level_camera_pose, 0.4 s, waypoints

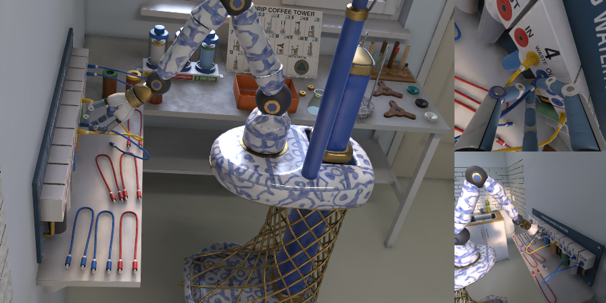R -258 1065 1495, -75 66 -8, -42 -37 83, 10, tips 0 -9 146, 18 10 145, -8 5 147. Base. Camera 1253, 9 59 80, 99 -14 0
R436766624425566492458463583010t500500500i500500500m500500500 B500500500

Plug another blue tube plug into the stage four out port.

R432767624426567492458463583008t500519489i477486487m525486482
